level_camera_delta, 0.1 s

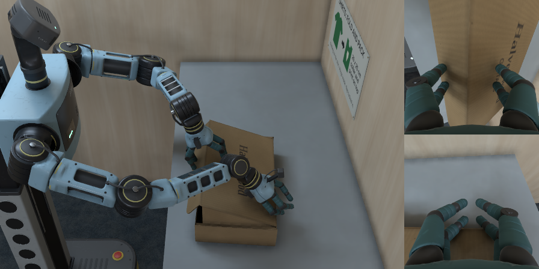R 236 1132 974, 71 70 -5, -6 0 -100, 13, tips 18 -14 131, 19 15 131, -19 16 132, -19 -14 131. L 10 1081 1121, 31 95 -2, 95 -31 -4, 84, tips 18 49 132, 19 -51 131, -19 -52 131, -19 49 131. Base. Camera 1222, -1 66 75, 100 1 0

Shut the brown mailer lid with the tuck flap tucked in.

R492503503500500500501t500500500i500500500m500497499r500499500 L499502501500500497498t500499500i500503500m500506501r500499500 B500500500
